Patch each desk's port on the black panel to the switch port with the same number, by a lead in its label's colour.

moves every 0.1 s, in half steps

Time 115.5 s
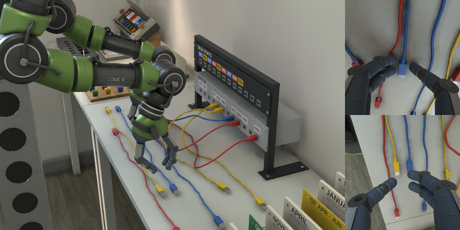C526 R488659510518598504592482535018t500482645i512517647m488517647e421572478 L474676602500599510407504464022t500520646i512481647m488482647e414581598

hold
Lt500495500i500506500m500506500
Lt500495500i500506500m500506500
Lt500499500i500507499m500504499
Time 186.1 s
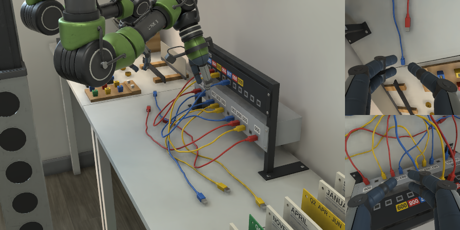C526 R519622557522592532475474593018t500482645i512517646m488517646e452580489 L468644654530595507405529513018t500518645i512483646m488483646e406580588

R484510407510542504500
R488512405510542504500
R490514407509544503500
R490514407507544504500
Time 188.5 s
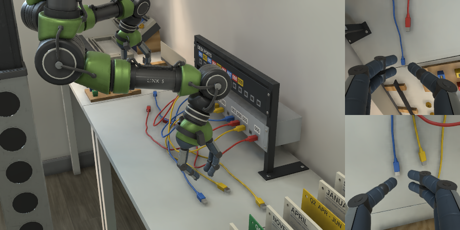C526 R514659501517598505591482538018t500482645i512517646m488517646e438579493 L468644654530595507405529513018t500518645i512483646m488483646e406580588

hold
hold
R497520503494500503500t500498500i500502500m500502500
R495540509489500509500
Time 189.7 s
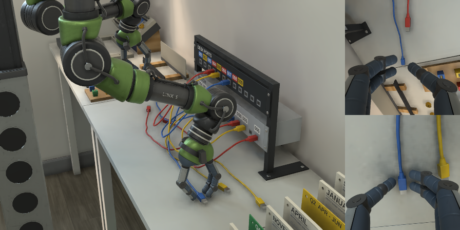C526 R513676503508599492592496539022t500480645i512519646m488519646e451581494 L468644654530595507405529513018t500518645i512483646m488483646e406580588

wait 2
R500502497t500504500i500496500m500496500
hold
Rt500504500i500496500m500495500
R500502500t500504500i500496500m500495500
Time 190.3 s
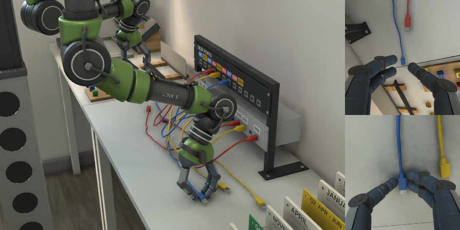C526 R513676503508599492592496539014t500484645i512516646m488515646e451581494 L468644654530595507405529513018t500518645i512483646m488483646e406580588

Rt500504500i500496500m500495500
Rt500504500i500496500m500495500
Rt500499500i500495500m500501500
Ri500498500m500501499
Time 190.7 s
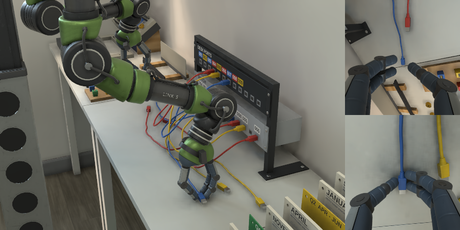C526 R513676503508599492592496539011t500485645i512512647m488513647e451581494 L468644654530595507405529513018t500518645i512483646m488483646e406580588

Rt500507497i500496498m500493497
R496498499t500515494i500492496m500487495
R490478502501498499500t500520491i500487494m500484494
R482454507503494497500
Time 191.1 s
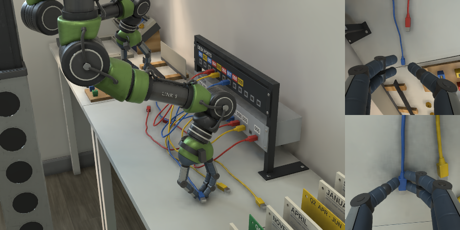C526 R513674503508599492592495540007t500487644i512511646m488512646e450581493 L468644654530595507405529513018t500518645i512483646m488483646e406580588

R455444526503484494500
R423448545505474491500
R401454557507466490500
R394458561508462489500
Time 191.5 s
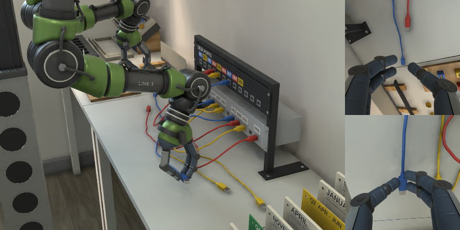C526 R502666510513599496585490551007t500488644i512511646m488512646e437578486 L468644654530595507405529513018t500518645i512483646m488483646e406580588

R397458567512460487500
R404456574517460488500
R415452579522462488500
R427450588524462490500
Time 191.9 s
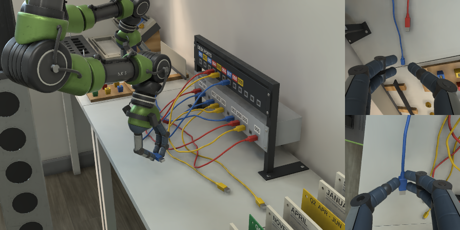C526 R483657525522597511567477571007t500488644i512511646m488512646e433573467 L468644654530595507405529513018t500518645i512483646m488483646e406580588

R440448594527462490500
R448448600527462492500
R457446605528462494500
R464444610525462494500
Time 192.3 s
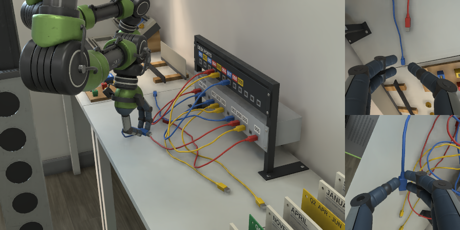C526 R474647543522592531547462579007t500488644i512511646m488512646e444572459 L468644654530595507405529513018t500518645i512483646m488483646e406580588

R470442612524462492500
R472442612522462491500
R474442611520460491500
R475444609514458491500
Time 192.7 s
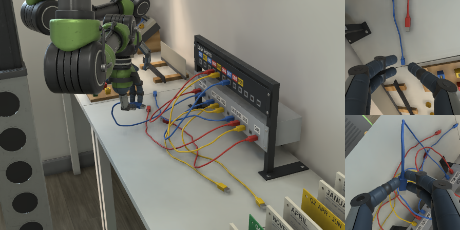C526 R469637564517586548525449583007t500488644i512511646m488512646e452576465 L468644654530595507405529513018t500518645i512483646m488483646e406580588

R485448605508458489500
R496456602505458486500
R509464597503458483500
R520470594501458482500
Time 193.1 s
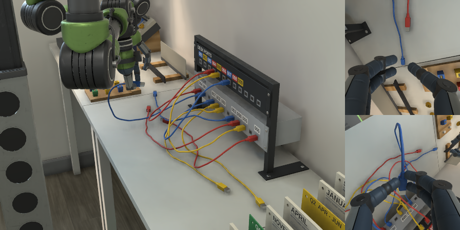C526 R468629582511584554498446584007t500488644i512511646m488512646e455579479 L468644654530595507405529513018t500518645i512483646m488483646e406580588

R531478589497460480500
R544484587494460480500
R558490587491462480500
R571494588487462482500
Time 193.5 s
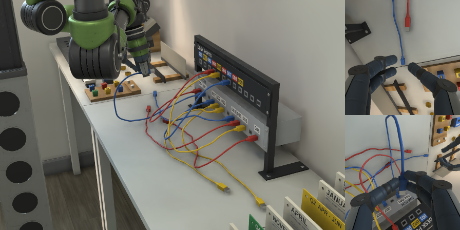C526 R477626599507585553471451582007t500488644i512511646m488512646e456581496 L468644654530595507405529513018t500518645i512483646m488483646e406580588

R577496588477466486500
R582498585470472491500
R583500578467482496500
R586504569468490502500
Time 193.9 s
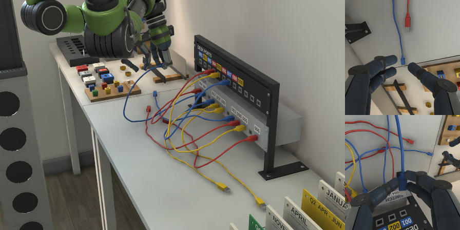C526 R490627612504592540456466583007t500488644i512511646m488512646e461577520 L468644654530595507405529513018t500518645i512483646m488483646e406580588

R582508556468496505500
R579508545470502508500
R570508534475506506500
R563508524480508506500
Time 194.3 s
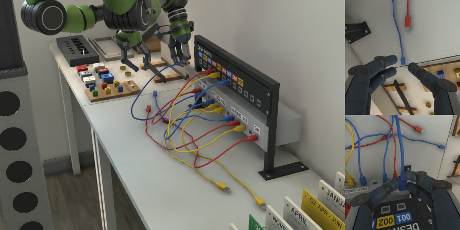C526 R506629622500598520457482588007t500488644i512511646m488512646e471567542 L468644654530595507405529513018t500518645i512483646m488483646e406580588

R540504513486506503500
hold
hold
hold
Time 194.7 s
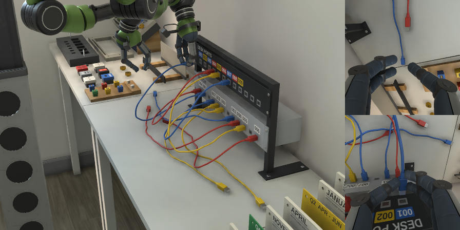C526 R509629624499599516459485590007t500488644i512511646m488512646e475561549 L468644654530595507405529513018t500518645i512483646m488483646e406580588

hold
hold
hold
hold
R499498496
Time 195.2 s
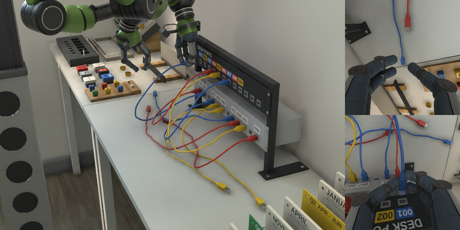C526 R509629624499599516459485590007t500488644i512511646m488512646e475561549 L468644654530595507405529513018t500518645i512483646m488483646e406580588

hold
hold
hold
R504498499503496497500
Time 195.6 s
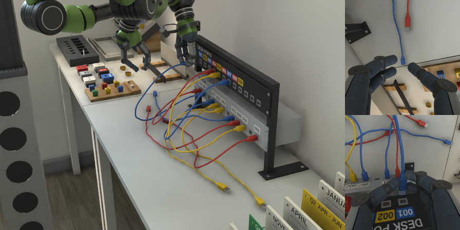C526 R509629623499599516459485590007t500488644i512511646m488512646e474562549 L468644654530595507405529513018t500518645i512483646m488483646e406580588

R510498498504490496500
R517498500503488494500
R518498501503490494500
R521498504
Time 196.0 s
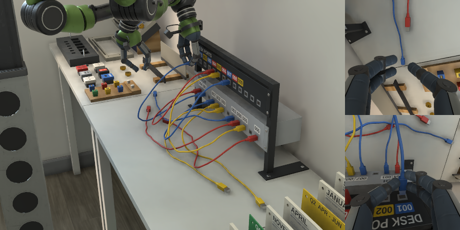C526 R512629624501598518453485587007t500488644i512511646m488513646e475562548 L468644654530595507405529513018t500518645i512483646m488483646e406580588

R520498505
R521498507
R521498507
R524498507
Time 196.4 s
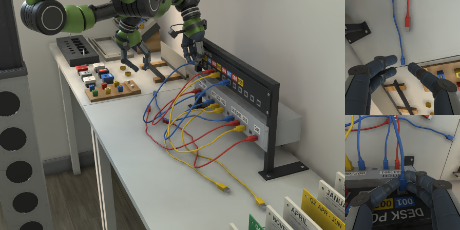C526 R516629625501598518452485587007t500488644i512511646m488513646e476560550 L468644654530595507405529513018t500518645i512483646m488483646e406580588

R527498507
R524498507
hold
hold
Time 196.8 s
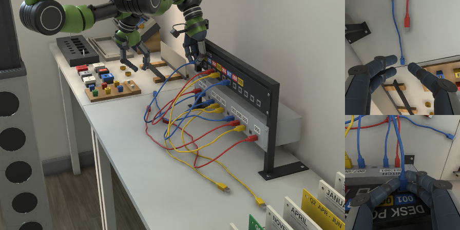C526 R517629626501598517452485586007t500488644i512512646m488513647e478559552 L467644654531595507405530513018t500518645i512483646m488483646e406580588

hold
R510498501
R504498499
R499498496
R494498494
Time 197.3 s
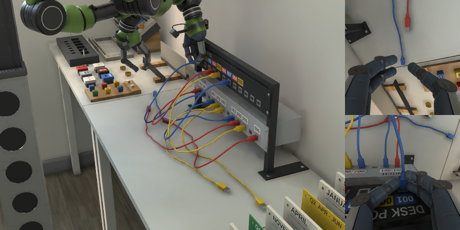C526 R517629626501598518452485587007t500488644i512512646m488513647e477559551 L468644654530595506405529513018t500518645i512483646m488483646e406580588

R494500494
hold
hold
Rt500515493 L511514483497496503500
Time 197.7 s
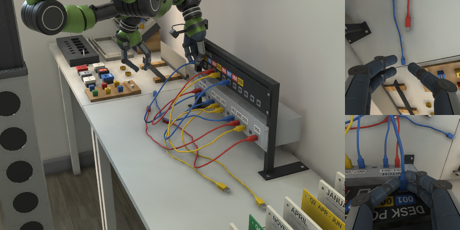C526 R517629626502598518453485587007t500488644i512512646m488513647e477560550 L468644654530595506405529513018t500518645i512483646m488483646e406580588

R499498496t500511495i500491496m500489495 L525534466495492509500
Rt500501500i500499499m500497498 L533554446493490513500
R499496496t500495502i500505501m500503500 L533562434492490514500
R490480493507496498500t500494502i500505501m500504500 L523558436492490514500
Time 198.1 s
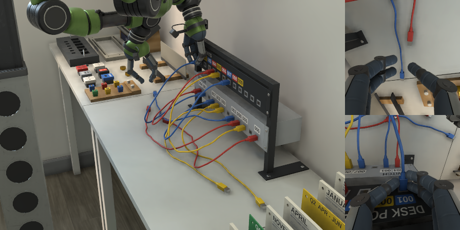C526 R516629626502598518452485587012t500486645i512514646m488515647e477560550 L474654645522597504403522506018t500518645i512483646m488483646e408580592

R479462485514494494500t500494502i500505501 L512546445492492511500
R454460461524498492500t500496501i500503500 L504528465
R437466436531506491500t500499500i500501500 L500512480497498503500
R433480408531516494500
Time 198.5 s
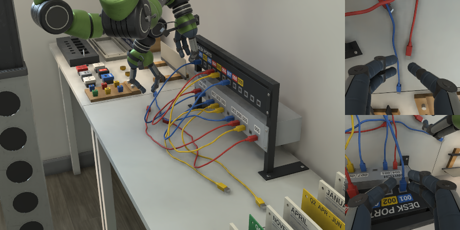C526 R509623619506594533452474584019t500481646i512518647m488517647e470570536 L475659639518598502402518502018t500518645i512483646m488483646e410580594

R447490391527524495500
R477500380521528498500
R503506375516532501500
R522508377511532503500
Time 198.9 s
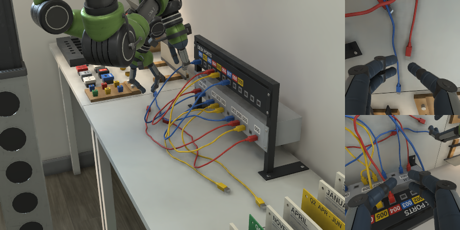C526 R505622598514589543467464587019t500482646i512517647m488517647e462579512 L475659639518598501402518502018t500518645i512483646m488483646e410580595

R529510378509534503500
R530510376507534501500
R530510376504534501500
R530508376501534501500
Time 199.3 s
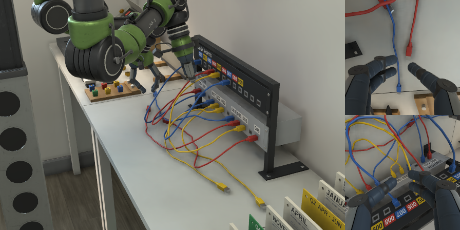C526 R512624576522588543486459590019t500482646i512517647m488517647e456581495 L475659639518598501402518502018t500518645i512483646m488483646e410580595

R530508379501536501500
R530510379501536501500
R533510379501536501500
R533508379499536501500
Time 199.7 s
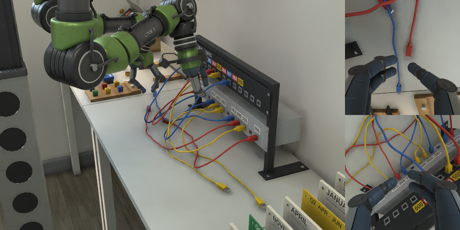C526 R517626556528588539504458591019t500482646i512517647m488517647e448580485 L475659639518598502402518502018t500518645i512483646m488483646e410580595

R532510381499536501500
R530514382497536503500
R528522385497538503500
R526536395497540506500
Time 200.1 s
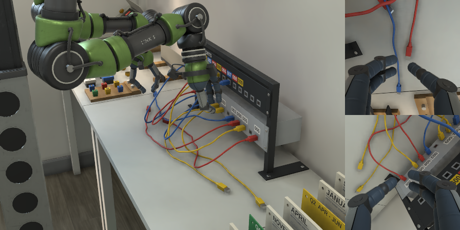C526 R524629533535589530528459587019t500482646i512517647m488517647e439578483 L475659639518598502402518502018t500518645i512483646m488483646e410580595

R524550406499540510500
R520560422497540514500
R516566437497538517500
R510568455496536521500
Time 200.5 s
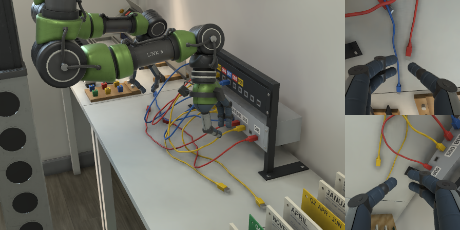C526 R528640519533592521552464577019t500482646i512517647m488517647e438579487 L475659639518598502402518502018t500518645i512483646m488483646e410580595

R506568465495532523500
R507570470495530526500
R505570474495530526500
R504564479495526523500
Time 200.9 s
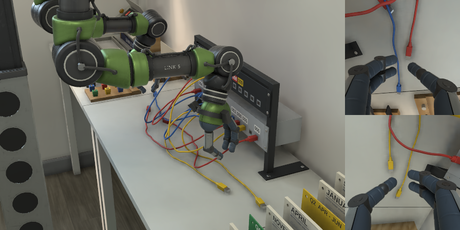C526 R529653513521597513571476566019t500482646i512517647m488517647e447580492 L475659639518598502402518502018t500518645i512483646m488483646e410580595

R503552483495522520500
R501532487496514513500
R498514493
hold
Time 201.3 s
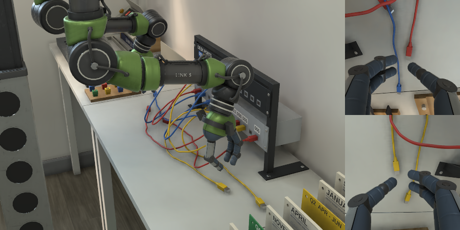C526 R529659511515598509577483561019t500482646i512517647m488517647e454581494 L475659639518598502402518502018t500518645i512483646m488483646e410580595

hold
hold
hold
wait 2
R499500501
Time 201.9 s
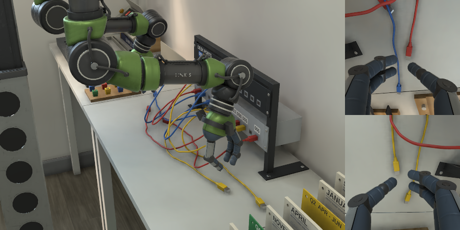C526 R529659511515598509577483561019t500482646i512517647m488517647e454581494 L475659639518598502402518502018t500518645i512483646m488483646e410580595

hold
hold
hold
L497520494504500507500t500502500i500498500m500498500
L497540489507500513500
